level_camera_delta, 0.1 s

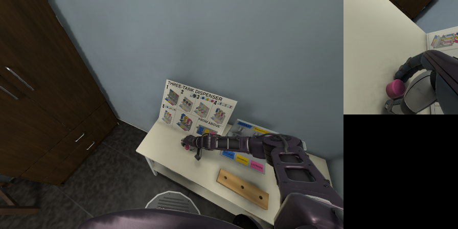R 95 714 302, 1 100 0, -77 0 64, 38, tips 13 14 104, 20 64 105, 6 65 105, -8 34 56, -18 32 50. Base. Head 7 52. Camera 730, 0 79 61, 100 0 0

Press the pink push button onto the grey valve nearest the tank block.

R500500500500500500501t500500500i500500500m500500500r499500500l500500500
